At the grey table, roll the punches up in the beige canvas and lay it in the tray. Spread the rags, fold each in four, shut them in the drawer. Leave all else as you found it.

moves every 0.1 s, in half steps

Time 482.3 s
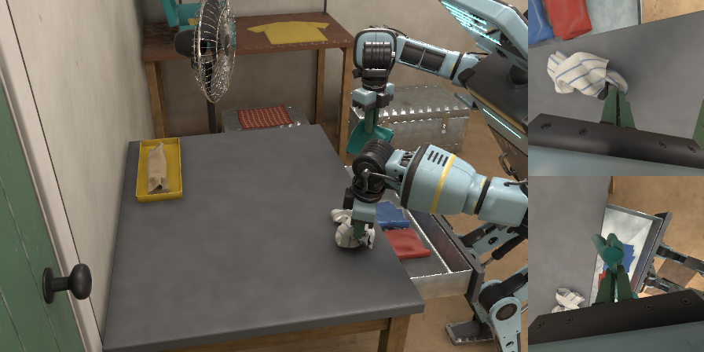C532 R570663569501600501581498559006e586624643 L548683479496598519476518404002e619635436

R547504449
R543504450
R535504451
R526506452
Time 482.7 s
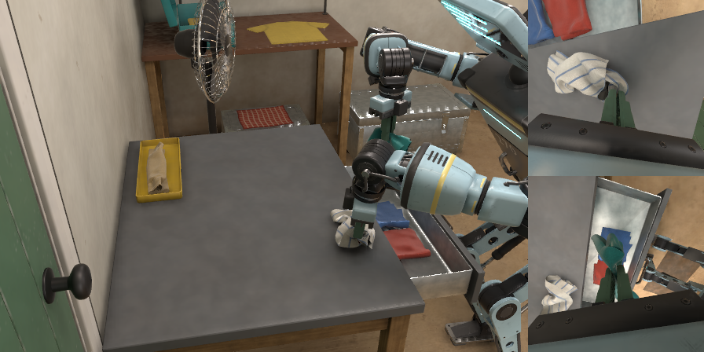C532 R579664558502600501581498559006e583623635 L548683479496598519476518404002e619635436

R520512453
R514518454
R512528455
R512538455
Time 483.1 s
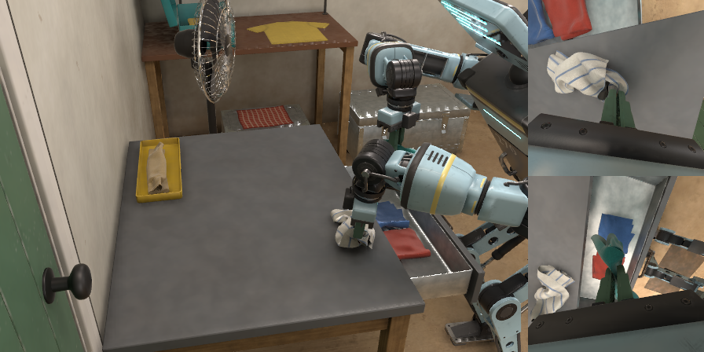C532 R582669548502600501581498559006e581624625 L548683479496598519476518404002e619635436

R511548457e492516460
R509552459e494514463
R509556459e494522464
R508556463
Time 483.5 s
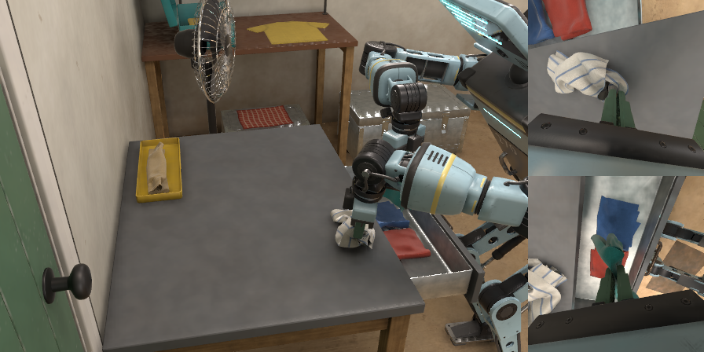C532 R585681538502600501581498559006e580628616 L548683479496598519476518404002e619635436

R504534478
R501510494
hold
hold
hold
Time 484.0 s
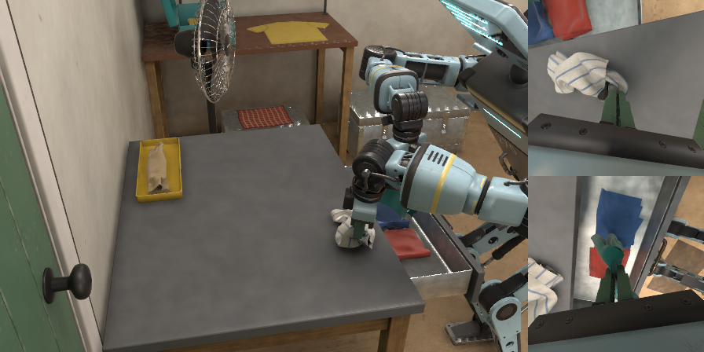C532 R585684537502600501581498559006e579631613 L548683479496598519476518404002e619635436

hold
R500500500500498500500
R500502498500488500500
R500506498500476500500
R500506498500472502500
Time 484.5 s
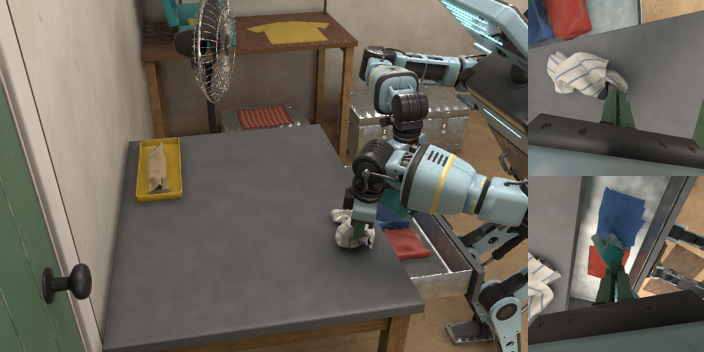C532 R585684537502600501575498566006e579631613 L548683479496598519476518404002e619635436

R500506498498472502500
R500506498498470500500
R500508498500470500500
R500508498500472500500
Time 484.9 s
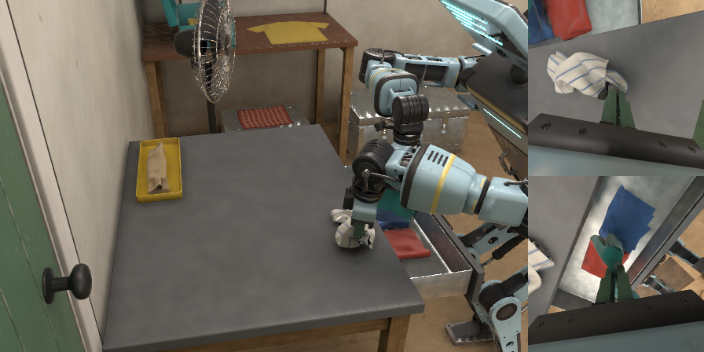C532 R585686536501600501558499581006e579633613 L548683479496598519476518404002e619635436

R500506498500472500500
R498506500498472500500
R500506498498472500500
R500506498500470500500
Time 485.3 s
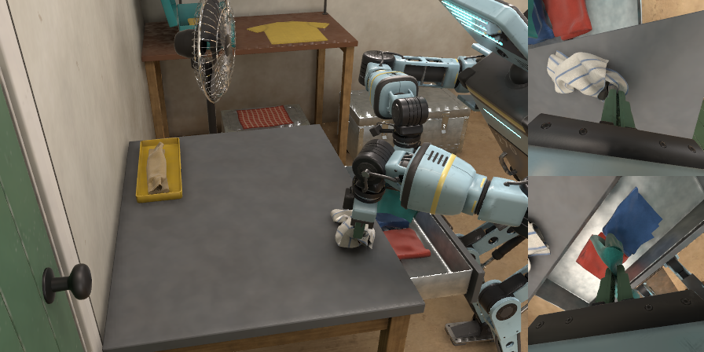C532 R585687536501600500539499592006e579635613 L548683479496598519476518404002e619635436

R500506498500470500500
R500508498500472500500
R500508498498472500500
R498506498498470500500
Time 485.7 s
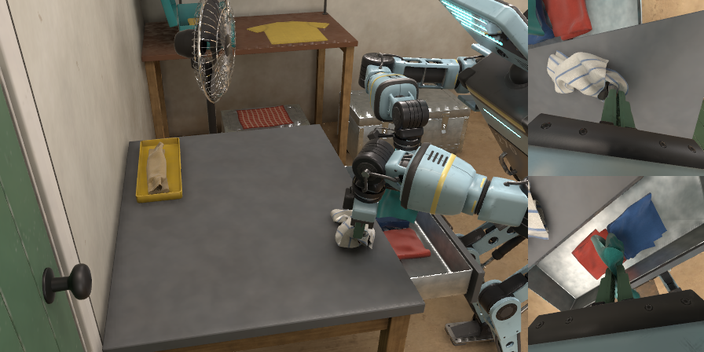C532 R585689535500600500518500598006e579636612 L548683479496598519476518404002e619635436

R498506498500472500500
R500506498500472500500
R500506498500470500500
R500506500498470500500e500500498
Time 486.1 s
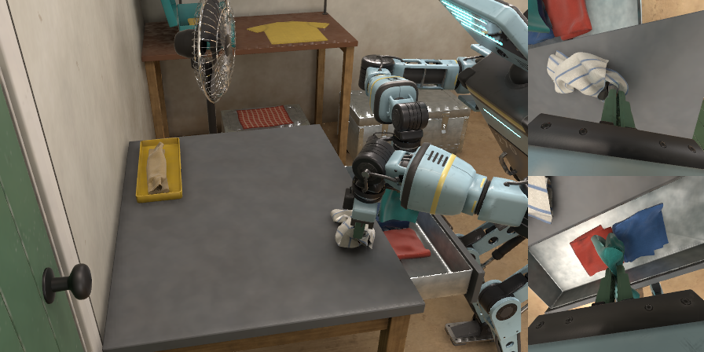C532 R585690535500600500496500600006e579638612 L548683479496598519476518404002e619635436

R500508500498474500500
R500504500500484502500
hold
hold
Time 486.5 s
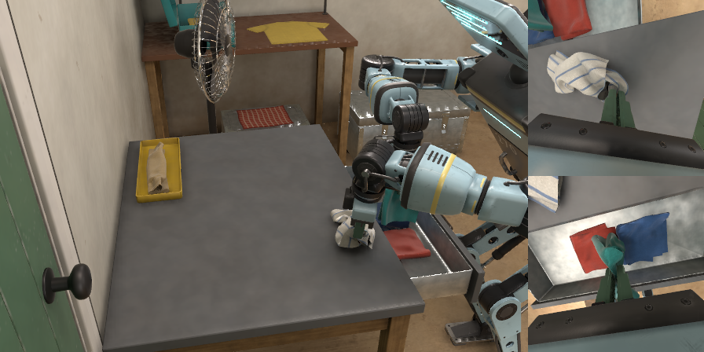C532 R585691535499600500483500599006e579637612 L548683479496598519476518404002e619635436

R500500500
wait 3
R500512502496500497500
R497526504494500497500
R497530506494500499500
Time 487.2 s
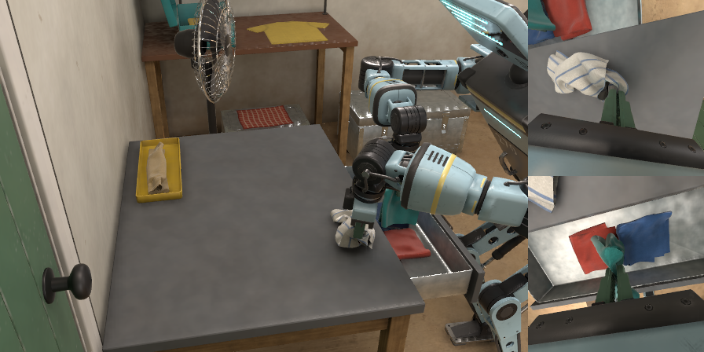C532 R584694535501600498483502599006e578640614 L548683479496598519476518404002e619635436

R497528508492500499500
R498526514490500498500
R497526520486500498500
R496526526484500497500
